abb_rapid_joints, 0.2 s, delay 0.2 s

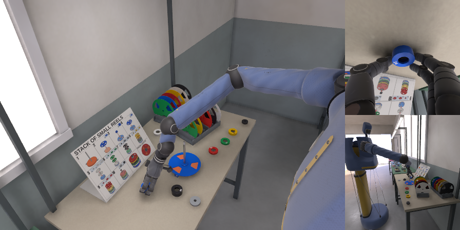R joints 71 32 -98 99 -47 -27 25, 792 9 26, 33 32 -89, -52 85 11, 45, tips 0 -34 176, 15 36 178, -15 30 176. Torso joints 839. Base. Camera 208 611 1040, 45 -68 -58, -85 -52 -4
MoveAbsJ [71.3,31.7,-97.8,99.2,-46.8,-26.9,24.8], vmax, fine, tool0;
g_MoveTo 44.9;
Set_thumb [0.0,-34.2,175.7];
Set_index [15.2,36.1,177.8];
Set_middle [-15.2,30.1,176.4];
Set_torso [839.2];
Set_base [0.0,0.0,0.0];

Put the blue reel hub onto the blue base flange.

MoveAbsJ [72.0,32.0,-97.2,100.1,-48.0,-26.6,25.8], vmax, fine, tool0;
g_MoveTo 29.0;
Set_thumb [0.0,-22.3,172.7];
Set_index [15.2,21.7,174.8];
Set_middle [-15.2,24.1,175.4];
